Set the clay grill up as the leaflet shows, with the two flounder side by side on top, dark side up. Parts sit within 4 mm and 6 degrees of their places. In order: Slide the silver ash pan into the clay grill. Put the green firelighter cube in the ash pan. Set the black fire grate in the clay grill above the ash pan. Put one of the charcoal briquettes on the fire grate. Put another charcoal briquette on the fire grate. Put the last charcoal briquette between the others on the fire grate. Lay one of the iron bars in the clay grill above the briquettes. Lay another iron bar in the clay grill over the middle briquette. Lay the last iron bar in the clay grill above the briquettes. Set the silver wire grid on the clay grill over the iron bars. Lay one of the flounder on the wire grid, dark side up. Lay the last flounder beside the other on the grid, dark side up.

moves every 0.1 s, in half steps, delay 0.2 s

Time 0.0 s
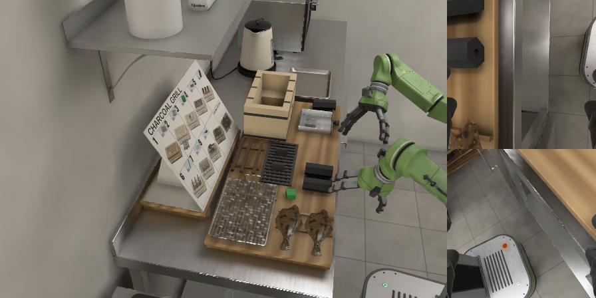C539 R614722534463568437430524567126t518426647i518574647m482574647r482426647e687696518 L590723464481589542591532474126t518574647i518426647m482426647r482574647e667706424

hold
R494492498504498502500 L492492497500498504500
R486480497510496507500 L478482494501494510500
R474468496517492511500 L457466487501490518500
R462456493523490516500e485510515 L439452482500486524500e486502505
R457452489527488520500e483516515 L428444475498482528500
R459454485529488520500e485512511 L426444471498482530500e476504506
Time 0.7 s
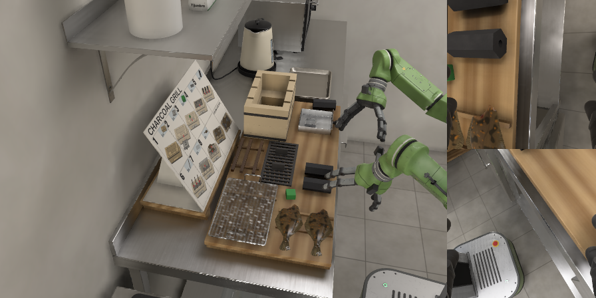C539 R611718534462571441427516566126t518426647i518574647m482574647r482426647e687696519 L585719463473587541589539478126t518574647i518426647m482426647r482574647e665707425

R463458485529490520500 L428446465496482532500
R465462486529492522500 L431448461494480532500
R467470486529492522500 L433452459494480532500
R469472488531494522500 L433456455492480532500
R470478492531496522500 L433458451490480529500
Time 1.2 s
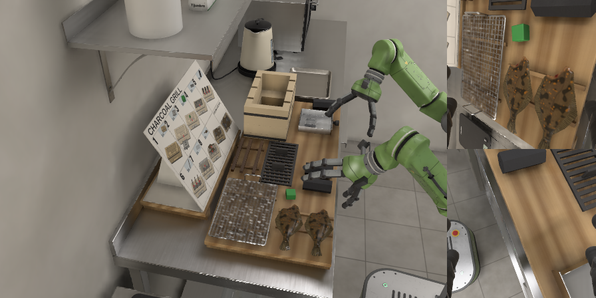C539 R598706531452577459420481558126t518426647i518574647m482574647r482426647e683699521 L562703453441575530577564491126t518574647i518426647m482426647r482574647e656707427

R470482496529496522500 L433462451488480529500
R472484500529498522500 L433466449488482529500
R472486502531500522500 L435470449486482529500
R474490504531500522500 L437474450482482527500
R475492508531500522500 L437478452480484527500
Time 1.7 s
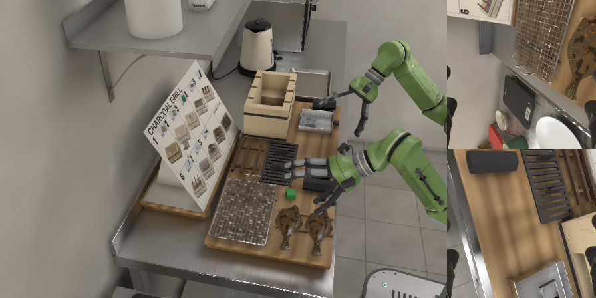C539 R589701530438575478425451545126t518426647i518574647m482574647r482426647e684701520 L543692439420558512558581496126t518574647i518426647m482426647r482574647e649709428

R477492510531502522500 L439484454478486527500
R479494513531502522500 L441492458476488526500
R481494513531502522500 L442500464474490526500
R483496513531502520500 L446508472472492524500
R487496513531502520500 L449518482472496522500
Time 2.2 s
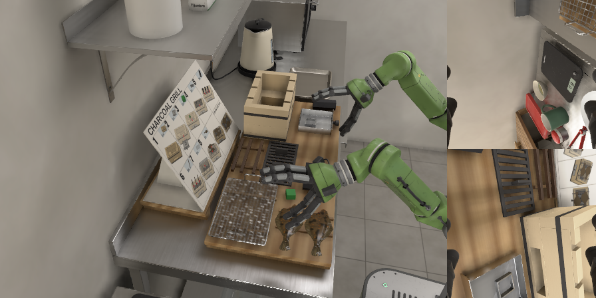C539 R582699533423564499438426528126t518426647i518574647m482574647r482426647e689704519 L525687427408537491538591485126t518574647i518426647m482426647r482574647e644711429

R489496511533500520500 L452528493471500520500
R491496509533500520500 L464530499473504518500
R496498506533498520500 L478528504479506513500
R500500502531496518500 L492518505487504507500
R502500498531496518500 L500508504
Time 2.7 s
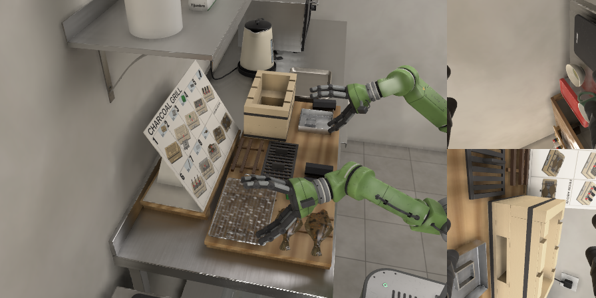C539 R577697537413547516453412503126t518426647i518574647m482574647r482426647e697707518 L512692423403517484522590463126t518574647i518426647m482426647r482574647e643713429

R504500494533494518500
R507502488533492518500
R507502488527492516500
R507502488519494511500
R507500492512496507500
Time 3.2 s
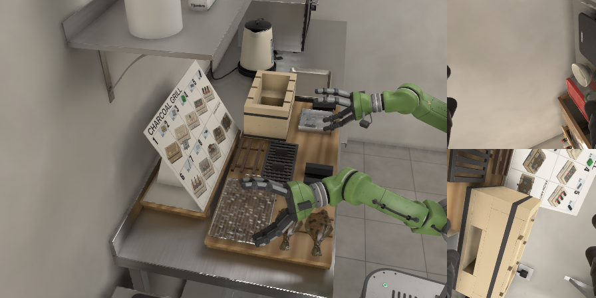C539 R578697535406526521469409474126t518426647i518574647m482574647r482426647e708707518 L511694424402514484520589459126t518574647i518426647m482426647r482574647e644713429

R504500496
hold
hold
hold
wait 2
R504498500 L504498498
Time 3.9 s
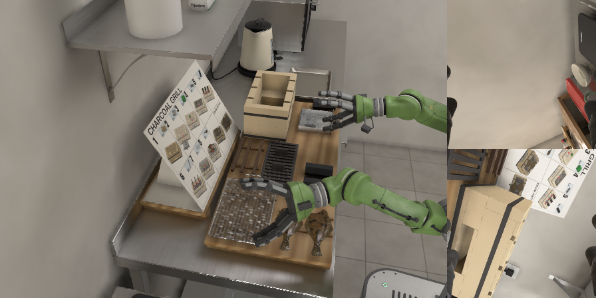C539 R578697534404521521473409467126t518426647i518574647m482574647r482426647e712707519 L511694424402514484520589459126t518574647i518426647m482426647r482574647e644713429

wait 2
L502496500
L502494498498500500500
L501488486484496503500
L502472468461492509500
L505454454437490514500
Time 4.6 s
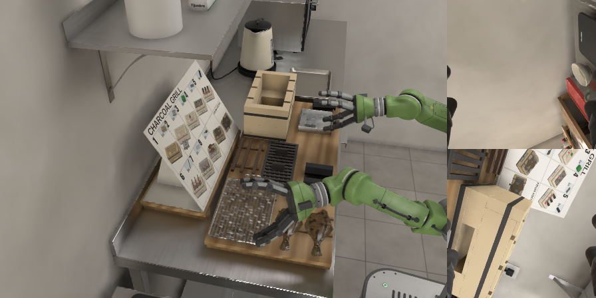C539 R579697534404521521473409467126t518426647i518574647m482574647r482426647e712707519 L511693423402514484520589459126t518574647i518426647m482426647r482574647e644713429

L510438447411486514500
L514426449387480514500
L519420461365476513500
L521424485347474507500
L519440511336472501500
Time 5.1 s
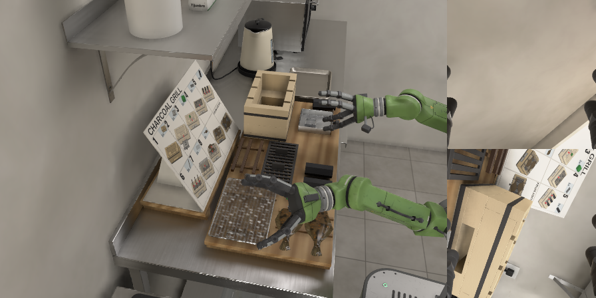C539 R578697534404521521473409467126t518426647i518574647m482574647r482426647e712707519 L513679412405488472520545413126t518574647i518426647m482426647r482574647e645714428

L512468533328472494500
L505504546324472488500
L499544550331476484500
L493576544339484481500
L494602530351490476500
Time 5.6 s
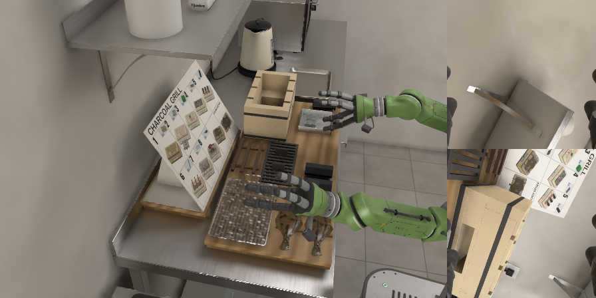C539 R579697534404521521473409467126t518426647i518574647m482574647r482426647e712707519 L516668416408461496537417458126t518574647i518426647m482426647r482574647e648713428

L497614510370494473500
L504610496390498474500
L509592487413502476500
L509566487441502482500
L507536490467502490500
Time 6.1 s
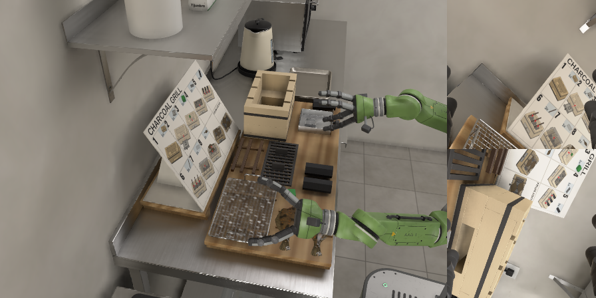C539 R578697534404521521473409467126t518426647i518574647m482574647r482426647e712707519 L515696423402497520517436575126t518574647i518426647m482426647r482574647e649714429

L504514496
L502502498498500498500
hold
hold
R502498500
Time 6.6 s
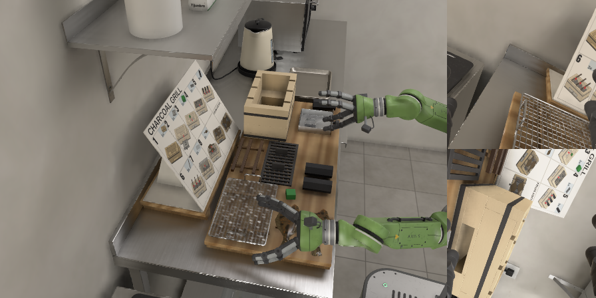C539 R579697534404521521473409467126t518426647i518574647m482574647r482426647e712707519 L516706421403512520514459590126t518574647i518426647m482426647r482574647e650714429

R501492508508500503500
R498474524526504506500
R495450546551510510500
R496426564579514514500
R499402572603520513500
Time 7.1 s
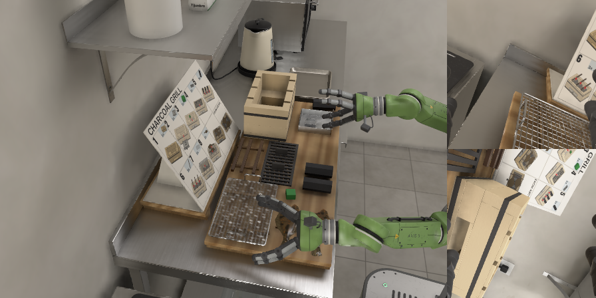C539 R578695536404517523475412460126t518426647i518574647m482574647r482426647e712707518 L516706421403512520513459590126t518574647i518426647m482426647r482574647e650714429

R505384569626528509500
R510376553646534502500
R512380531663542493500
R507400511670548484500 L502498500
R494430494674552474500
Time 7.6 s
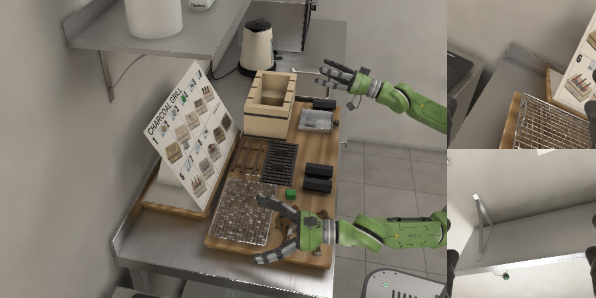C539 R578667554411474538465485407126t518426647i518574647m482574647r482426647e705708516 L516706421403512520513459590126t518574647i518426647m482426647r482574647e650714429

R483466487671554466500
R472506492663552459500
R468536506650548454500
R468558524632542451500
R477566537611534454500
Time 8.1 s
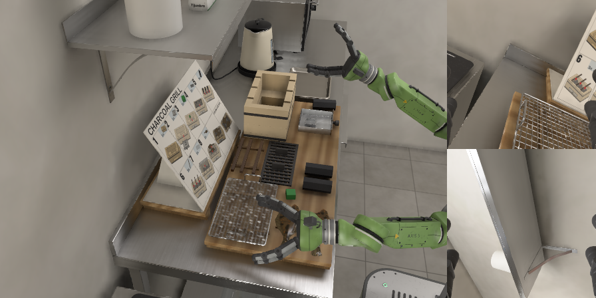C539 R576651552413452515451587494126t518426647i518574647m482574647r482426647e695711515 L516706421403512520513459590126t518574647i518426647m482426647r482574647e650714429

R487562541587526458500
R495552538563520466500
R500532526538512479500
R501512512517504489500
hold
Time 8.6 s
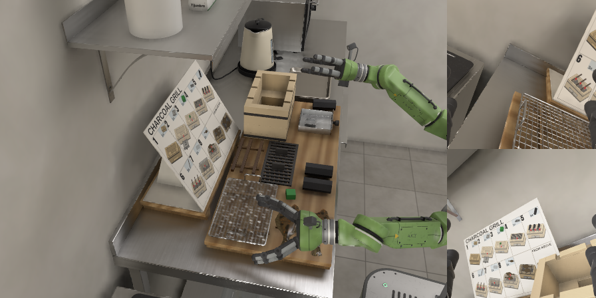C539 R569669561402484508500546589126t518426647i518574647m482574647r482426647e689711517 L516706421403512520513459590126t518574647i518426647m482426647r482574647e650714429

hold
L502498500
R504500498
R501510488503496492500 L495494518496510494500
R494526474507490480500 L485490539493522485500
R492536469510488475500 L483490547489526479500
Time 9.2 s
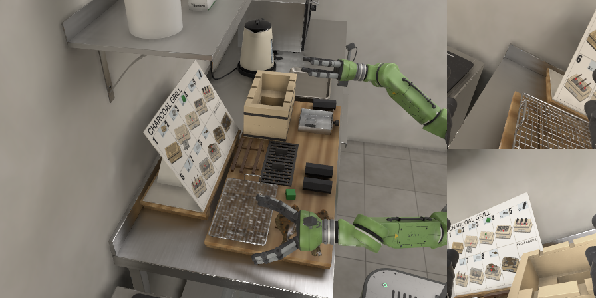C539 R569671563401488509503539592126t518426647i518574647m482574647r482426647e689711518 L516706421403512520513459590126t518574647i518426647m482426647r482574647e650714429

R496542474510490471500 L485494543486524477500
R499546480510492469500e492500505 L490494533484522475500
R505546484508494468500e489500507 L494494526482520475500
R509546491508494468500e489500507 L499494514480516475500
R512546495510496469500 L502494504478510474500
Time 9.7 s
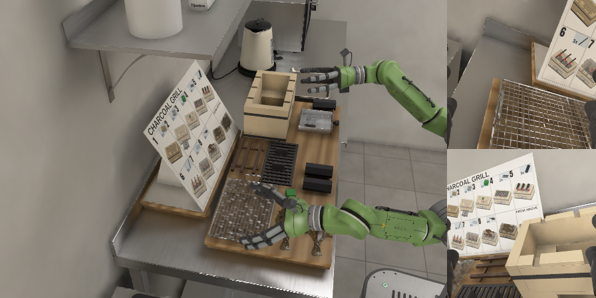C539 R567681556400508501503531595126t518426647i518574647m482574647r482426647e687710519 L512705431411529535524465590126t518574647i518426647m482426647r482574647e637712426

R518546501510500467500 L502492494476506474500
R522544506508502467500 L503486486474504476500e442480492
R525542510508504467500 L504482476472500476500e442480494
R527542516510506467500 L504478468471496478500
R533538520510508469500 L504476466473494482500
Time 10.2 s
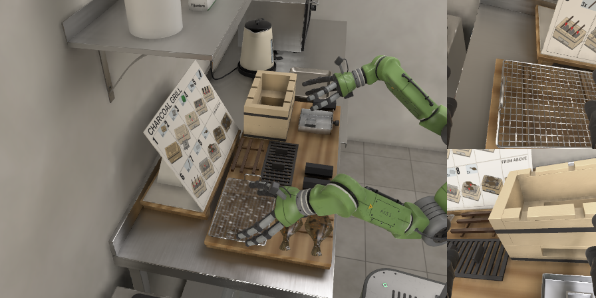C539 R570694555407537501509521597126t518426647i518574647m482574647r482426647e685709520 L512704433425556535527477593126t518574647i518426647m482426647r482574647e623707424

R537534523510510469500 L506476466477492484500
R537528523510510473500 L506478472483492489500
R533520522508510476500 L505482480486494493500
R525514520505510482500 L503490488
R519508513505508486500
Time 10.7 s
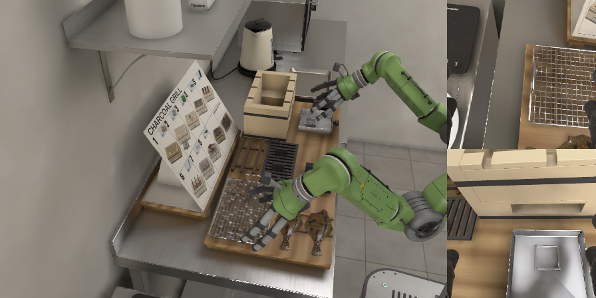C539 R579706561424563512521506598126t518426647i518574647m482574647r482426647e684708521 L513699423436575515519496598126t518574647i518426647m482426647r482574647e612701423

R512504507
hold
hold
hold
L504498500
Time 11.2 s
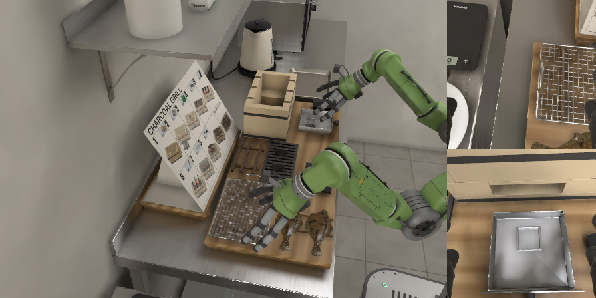C539 R583709564431570519526500596126t518426647i518574647m482574647r482426647e683707521 L513698422437577512518499598126t518574647i518426647m482426647r482574647e611700423

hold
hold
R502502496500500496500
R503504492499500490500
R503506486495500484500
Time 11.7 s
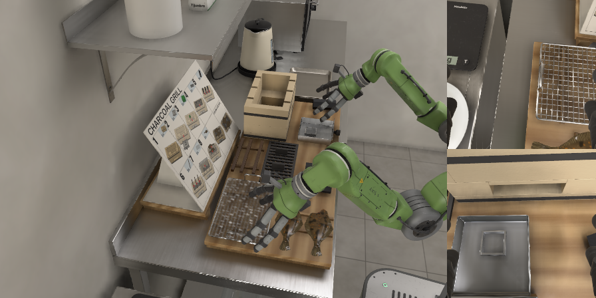C539 R583709564431570519526500596126t518426647i518574647m482574647r482426647e683707521 L513698422437576512518499598126t518574647i518426647m482426647r482574647e611700423

R503508482493500479500
R504512478492500475500
R502514474492502471500
R502514472492502469500
R502512472490500469500
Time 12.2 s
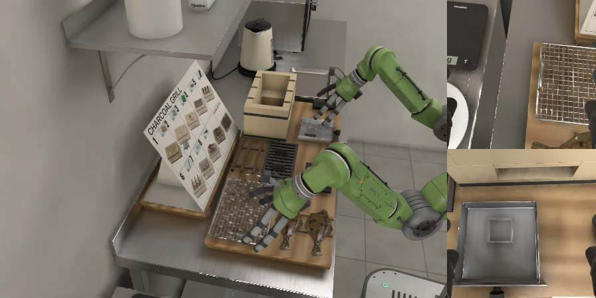C539 R584712560443581515527500596126t518426647i518574647m482574647r482426647e677704524 L513698422437576512518499598126t518574647i518426647m482426647r482574647e611700423

R504510476492500471500
R503510480494500476500
R503506484495500484500
R503504490497500490500
R502502496498500494500
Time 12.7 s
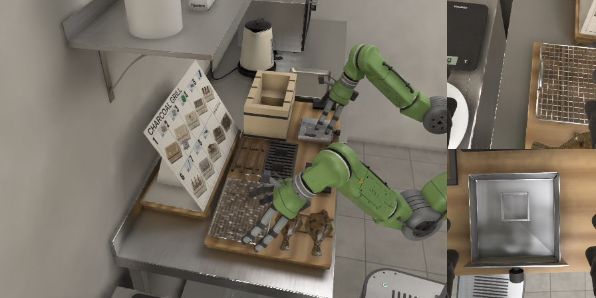C539 R585716553467594510528499596126t518426647i518574647m482574647r482426647e668698526 L513698422437576512518499598126t518574647i518426647m482426647r482574647e611700423

R502500498498500498500
hold
hold
R504514500
R504532500
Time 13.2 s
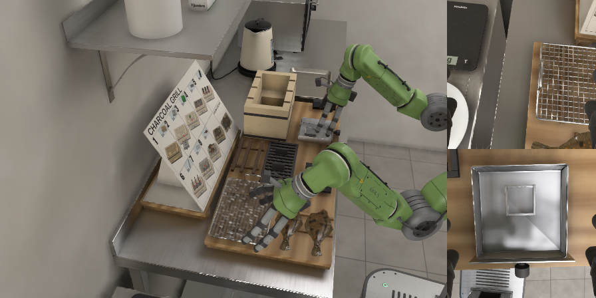C539 R585716551472596508528500596126t518426647i518574647m482574647r482426647e666696526 L513698422437576512518499598126t518574647i518426647m482426647r482574647e611700423

R502544498
R502548500
R504540500
R504528500
R502514500
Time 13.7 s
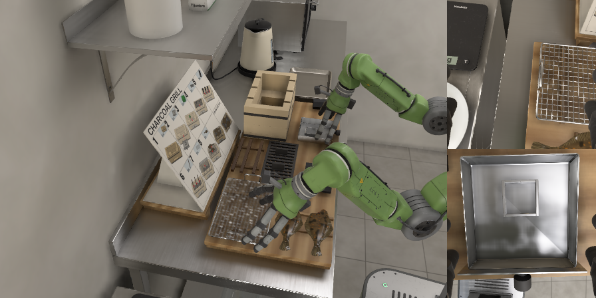C539 R585725551472596508528500596126t518426647i518574647m482574647r482426647e668699525 L513698422437576512518499598126t518574647i518426647m482426647r482574647e611700423

hold
hold
Rt500503500i500497500m500497500r500503500
Rt500508500i500492500m500492500r500509500
Rt500512500i500488500m500488500r500512500
Rt500510499i500489499m500487500r500513500
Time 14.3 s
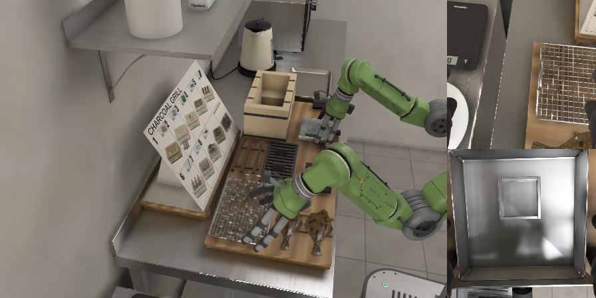C539 R585729551472596508528500596126t518426647i518574647m482574647r482426647e669701525 L513698422437576512518499598126t518574647i518426647m482426647r482574647e611700423

Rt500506500i500501500m500495501r500502501
Rt500505503i500487504m500488504r500513504
Rt500515504i500470504m500473504r500528504
Rt500523503i500459501m500462502r500539502
Ri500462501r500537502
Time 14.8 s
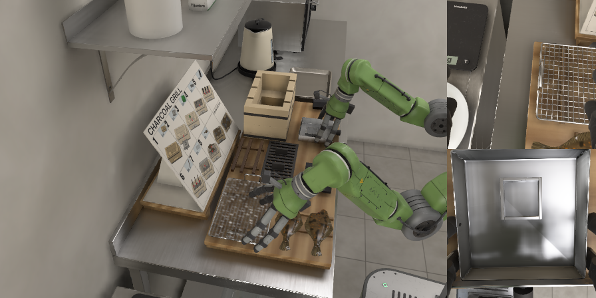C539 R585729551472596508528500596113t518436647i518565647m482565647r482435647e669701525 L513698422437576512518499598126t518574647i518426647m482426647r482574647e611700423

Rm500465502
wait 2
R502492500i500462500
R502480506
R498472526500496502500
R495474548500494502500
